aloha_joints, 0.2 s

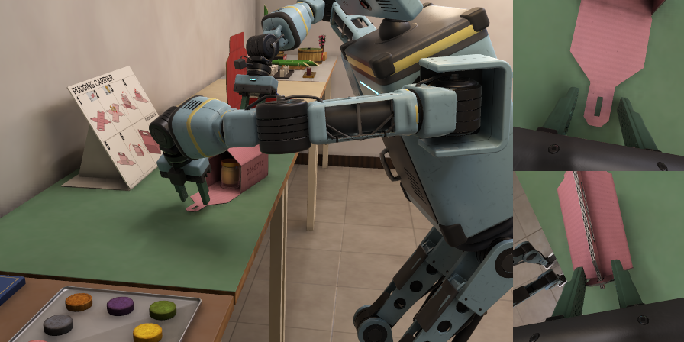R joints 5 125 17 128 -57 42 -23, 420 -264 156, 19 37 -91, 88 -48 -1, 33. L joints 112 11 -97 61 -64 74 -75, 568 -1 29, -22 -37 -90, -87 49 1, 50. Torso joints 409. Base. Camera 524 1391 517, -7 -95 -29, -100 7 0
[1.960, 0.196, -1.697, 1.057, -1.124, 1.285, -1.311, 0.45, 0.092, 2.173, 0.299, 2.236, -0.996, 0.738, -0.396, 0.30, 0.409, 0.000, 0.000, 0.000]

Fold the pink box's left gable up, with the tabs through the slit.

[1.957, 0.201, -1.698, 1.061, -1.127, 1.280, -1.308, 0.45, 0.085, 2.172, 0.299, 2.234, -0.997, 0.734, -0.398, 0.22, 0.409, 0.000, 0.000, 0.000]
